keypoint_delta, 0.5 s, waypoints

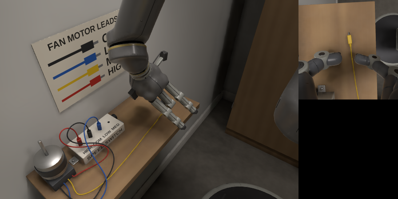R 17 473 545, 27 90 35, 73 5 -68, 23, tips 0 -24 157, 30 125 157, 0 22 160, -30 124 157. Camera 1399, -2 65 76, 100 3 0

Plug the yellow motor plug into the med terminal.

R499525495525483518522479528t500500500i500500500m500500500r500500500
